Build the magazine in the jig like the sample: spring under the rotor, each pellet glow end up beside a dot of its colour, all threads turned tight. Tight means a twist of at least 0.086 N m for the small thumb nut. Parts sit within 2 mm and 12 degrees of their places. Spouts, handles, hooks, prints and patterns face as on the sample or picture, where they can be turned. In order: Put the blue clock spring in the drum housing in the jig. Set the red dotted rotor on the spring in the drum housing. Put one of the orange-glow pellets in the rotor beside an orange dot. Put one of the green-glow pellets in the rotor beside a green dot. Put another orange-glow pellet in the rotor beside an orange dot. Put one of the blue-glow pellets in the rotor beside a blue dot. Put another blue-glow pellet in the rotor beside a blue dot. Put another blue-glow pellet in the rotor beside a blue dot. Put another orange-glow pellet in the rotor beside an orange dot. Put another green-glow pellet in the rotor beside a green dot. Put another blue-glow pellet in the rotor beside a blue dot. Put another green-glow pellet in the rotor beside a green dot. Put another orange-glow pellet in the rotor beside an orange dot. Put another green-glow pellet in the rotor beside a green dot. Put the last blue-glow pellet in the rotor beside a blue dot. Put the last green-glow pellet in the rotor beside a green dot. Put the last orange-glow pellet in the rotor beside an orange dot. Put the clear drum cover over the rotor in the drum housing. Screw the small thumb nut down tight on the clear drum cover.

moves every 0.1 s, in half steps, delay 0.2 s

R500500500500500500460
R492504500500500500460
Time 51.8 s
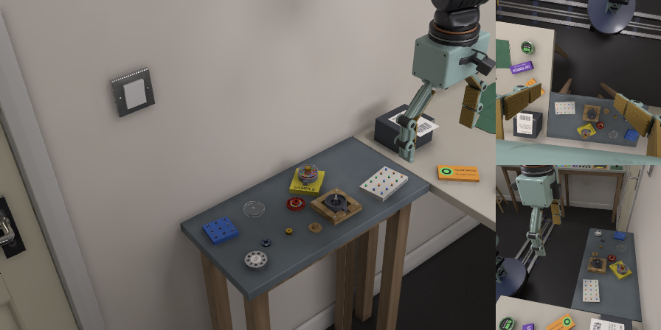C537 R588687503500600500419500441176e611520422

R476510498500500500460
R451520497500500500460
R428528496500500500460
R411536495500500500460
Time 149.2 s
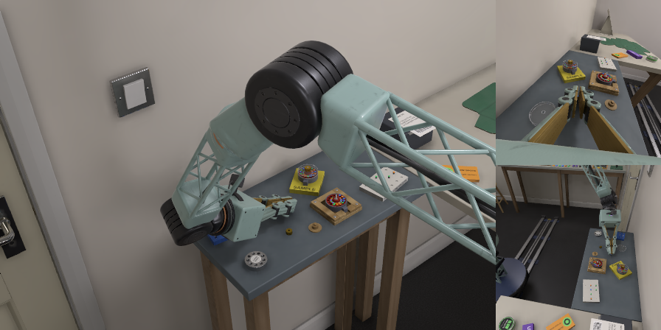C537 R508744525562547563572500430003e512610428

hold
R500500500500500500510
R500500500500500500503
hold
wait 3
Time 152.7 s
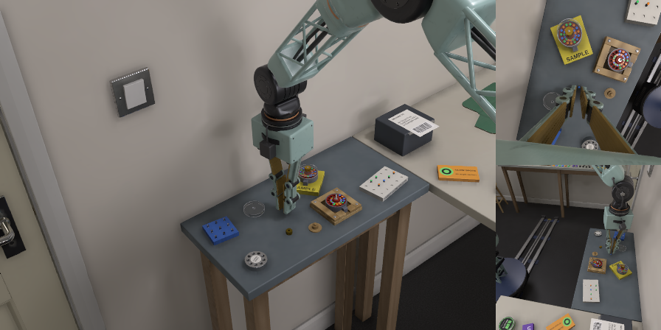C537 R508741524500600501572500431012e556577451

R499506499
R499512499
R501514499
R500514500
R500508500
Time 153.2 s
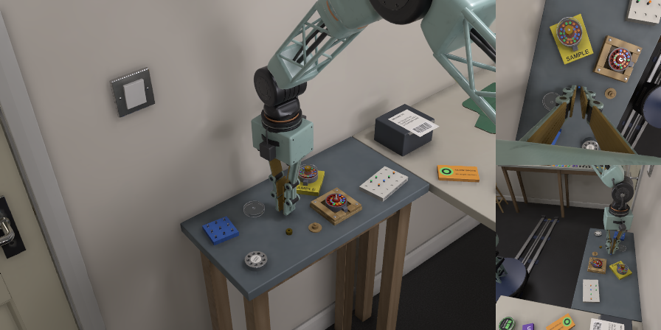C537 R508742524500600501572500431012e556578452

hold
R500500500500500500488
hold
hold
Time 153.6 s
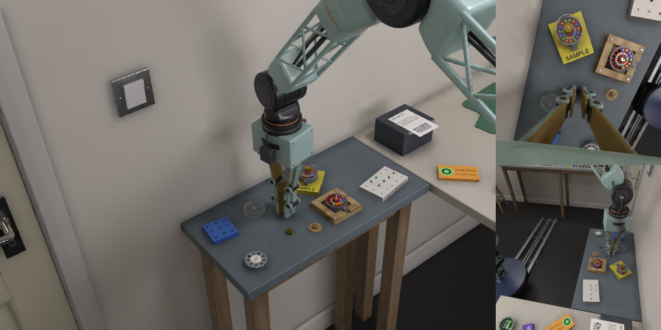C537 R508744524500600501572500431012e556579452

hold
hold
hold
hold
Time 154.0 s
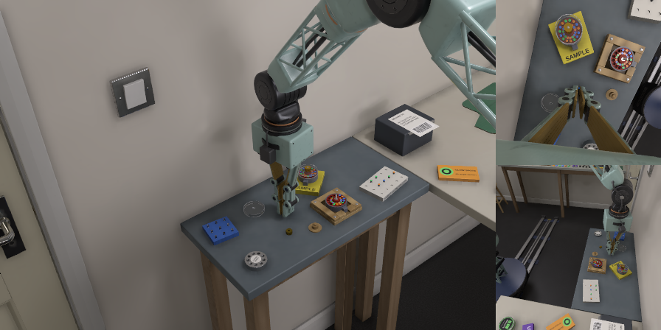C537 R508744524500600501572500431003e556579452

hold
R501484499500502500500
R504464499500504500500
R517450498500504500500
R534452499497504500500
R562466497497506500500
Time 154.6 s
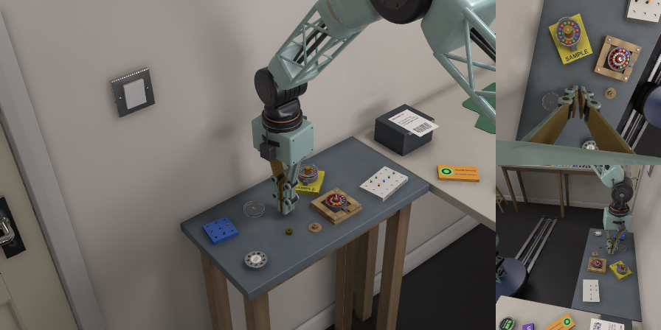C537 R508741524500600501571501430003e556576451

R585482495497508500500
R594496492497506500500
R587504494499506499500
R558514495
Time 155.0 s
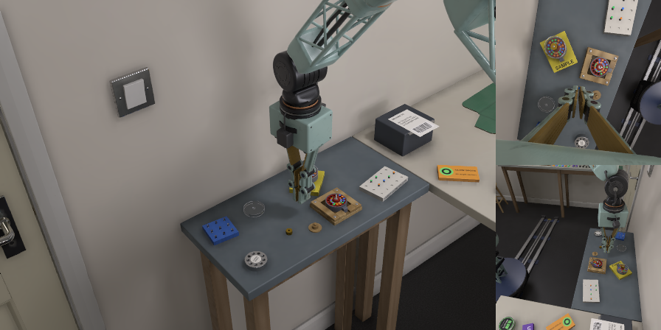C537 R520733523499600501568501427003e565567450

R528520498499504496500
R506520500499502496500
R500514500
R500508500
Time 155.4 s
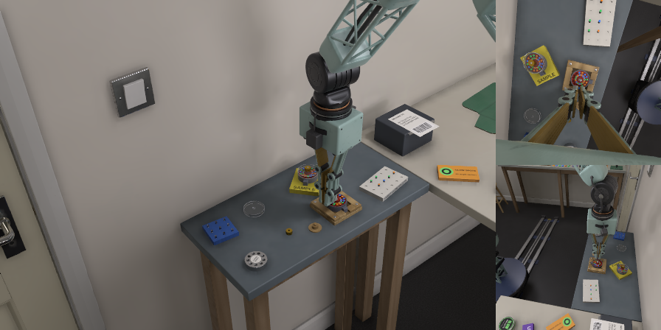C537 R534736522499600500566501424003e572564452

R500504500
hold
hold
hold
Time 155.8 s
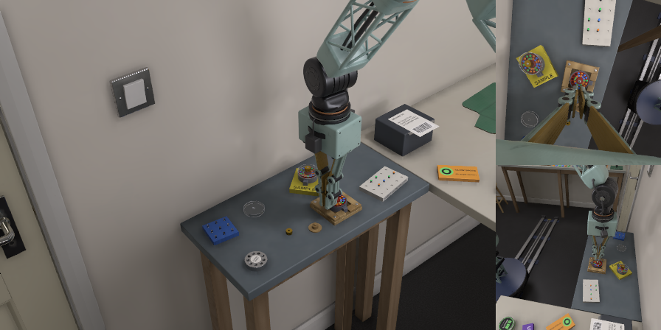C537 R534738522500600500565500424003e571566452

R499500499500500500510
R500500500500500500506
R500500500
hold
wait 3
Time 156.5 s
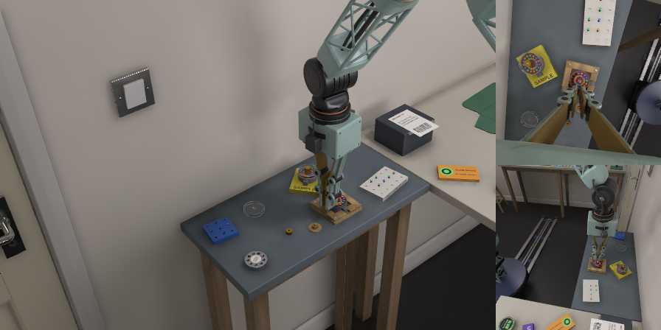C537 R534738522500600500565500424012e571566452

hold
R500488500500502500500
R503474503500504500500
R512464510500508500500
R526466522500510500500
R545474540499512501500
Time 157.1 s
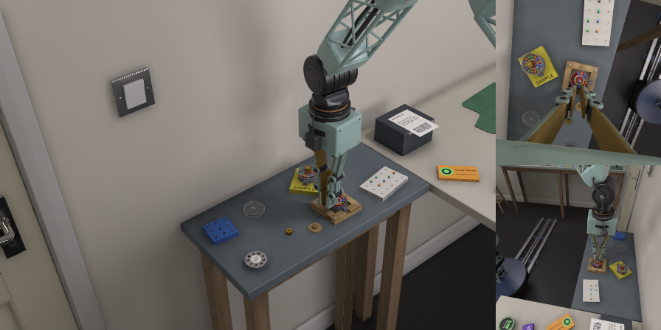C537 R534735522500600500564500424012e572564451

R562484555499512501500
R570496564499512499500
R571502562500510500500
R567508561501510499500
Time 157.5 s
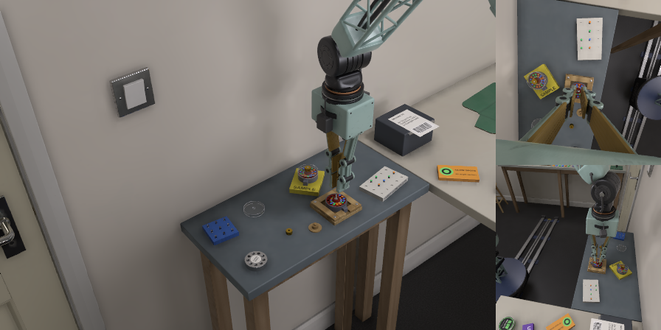C537 R543729530499600500558500418012e579562454

R562516555501512499500
R542530540501512499500
R529538525501510499500
R512540510503508497500
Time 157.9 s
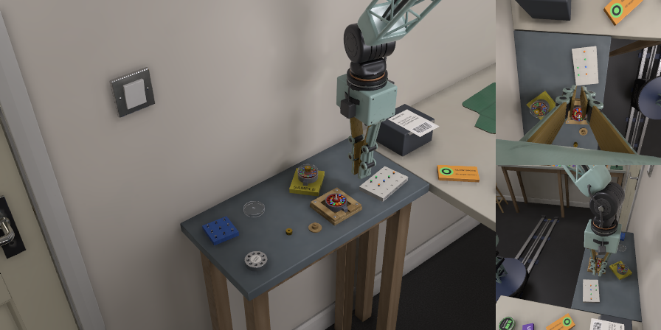C537 R557731542500600499551499414012e588567461

R504534504504506499500
R500518500
hold
R499500499500500500500
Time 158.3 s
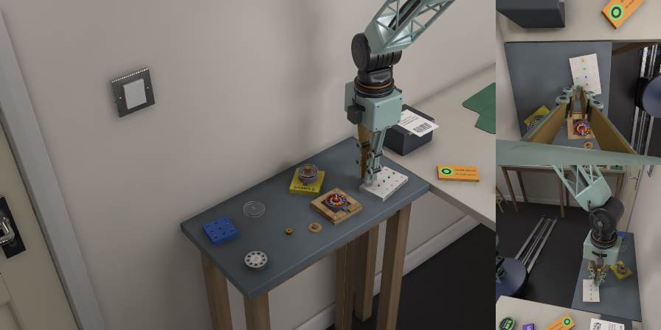C537 R561739546500600499545499411012e590573466

hold
hold
R500508500
R500514500
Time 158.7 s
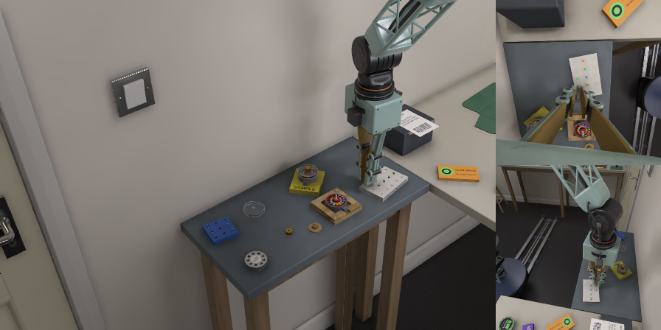C537 R561740546500600500545500411012e590573466

R500514500
R500506500
hold
R500502500500500500488
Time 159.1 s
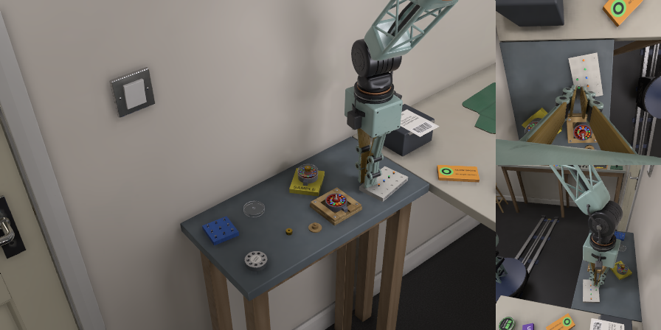C537 R561742546500600499545500411012e589575466

hold
hold
R500500500
hold
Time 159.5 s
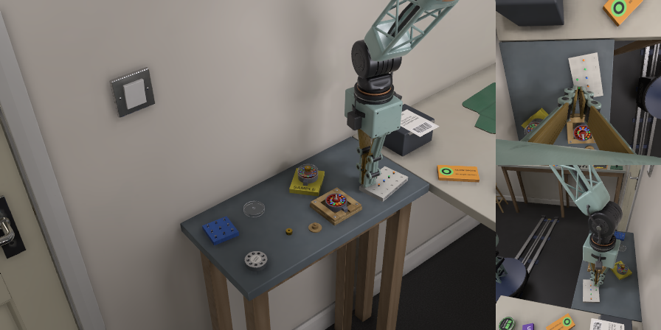C537 R561742546500600500545500411004e589575466

hold
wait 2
R500486500500502500500
R499470499500504500500
R492456494500506500500
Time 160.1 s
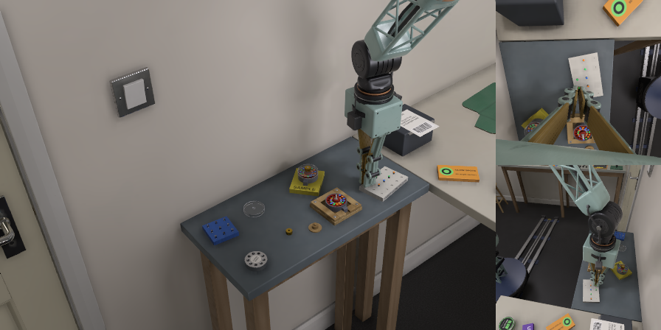C537 R561742546500600500545500411003e589575467

R482454487500506500500
R468460475499508499500
R452470463499508499500
R435486454499508499500
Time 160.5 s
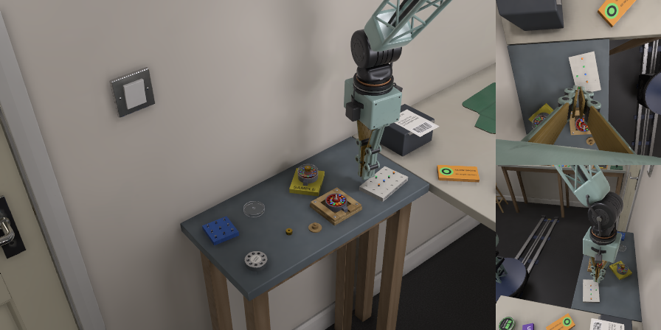C537 R559734545499600500541501409003e589569463

R426494446499506499500
R423502443500506500500
R424506445499508501500
R438512454499508501500
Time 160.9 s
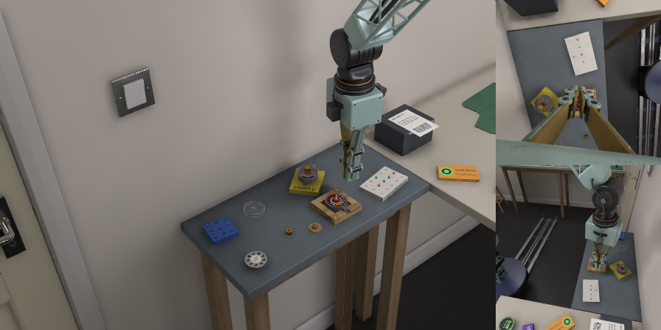C537 R546730535501600501536500407003e581564456

R455524468497508503500
R475528482497506503500
R492528494
R499520499500502503500
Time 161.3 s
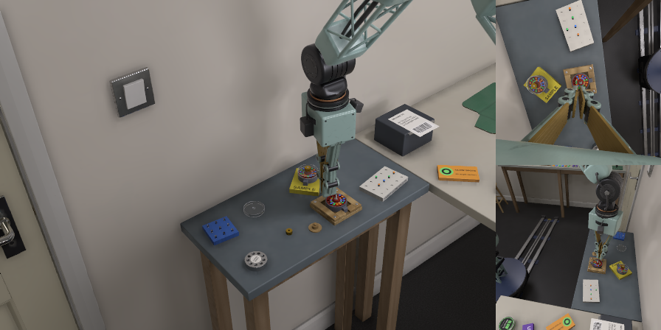C537 R533733525501600500530500405003e571564452

R501512501
R500506500
hold
R500502500
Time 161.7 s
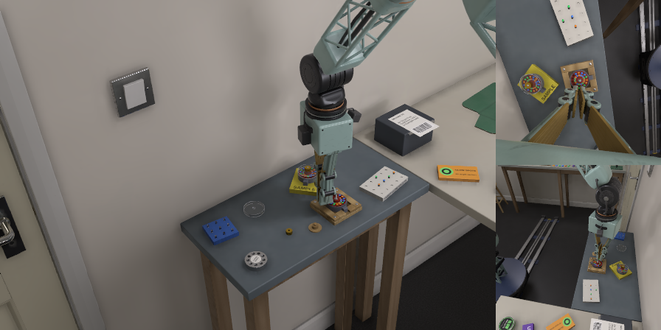C537 R532737525500600500528500404003e571567453

hold
hold
hold
R500500500500500500510
R500500500500500500506
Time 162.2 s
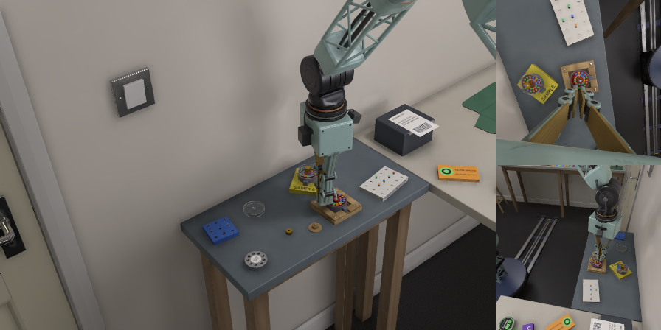C537 R532738525500600500528500404003e571567453

hold
hold
hold
hold
